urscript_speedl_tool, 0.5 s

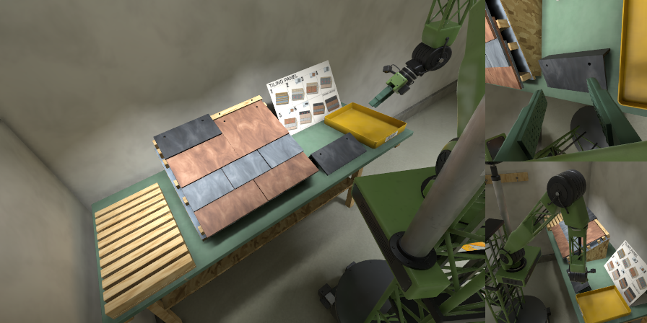R 470 538 883, -68 73 0, 56 52 65, 54. Camera 712, -10 65 75, 99 15 0

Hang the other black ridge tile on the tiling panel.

speedl(in_tool([-0.080, 0.096, 0.124, 0.00, 0.01, 0.01]), a=5)
rq_move(123)
